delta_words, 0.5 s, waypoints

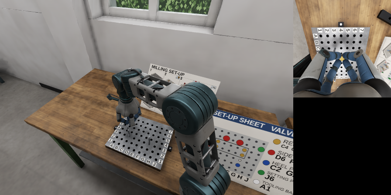R -85 563 426, 0 100 2, 93 -1 37, 12, tips 0 -16 157, 15 0 157, 0 15 157, -16 0 157. Base. Head 24 43. Camera 1552, 0 68 73, 100 0 0

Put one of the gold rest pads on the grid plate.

R right 2 down 53 near 1 close 12t500509495i482500490m500482490r517501490 B500500500 E500500
